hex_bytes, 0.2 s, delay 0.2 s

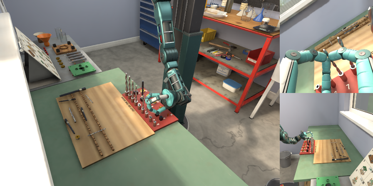R 41 554 653, -93 3 -36, -15 87 47, 3, tips 0 -8 136, 12 7 137, -7 4 137. Base. Camera 657, 1 60 80, 100 -1 0

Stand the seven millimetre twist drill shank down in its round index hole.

7FE804801800800800FFF8008008008008008007EA80B803800800800
